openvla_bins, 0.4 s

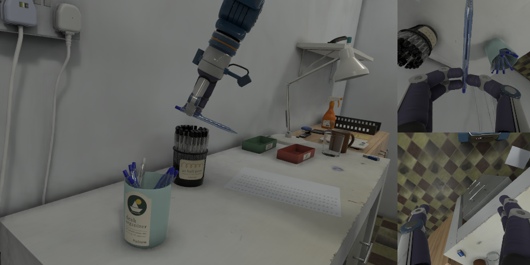R 759 72 891, -9 97 21, -99 -6 -13, 126, tips 0 -75 146, 12 74 147, -12 74 147. L -21 -38 628, -44 86 25, -13 21 -97, 4, tips 0 12 129, 12 -9 130, -12 -8 131. Camera 1136, 9 -97 -22

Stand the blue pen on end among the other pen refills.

128 128 128 128 128 128 255 128 128 128 128 128 128 128 128 128 120 117 103 134 78 152 0 128 129 129 128 129 127 128 128 128
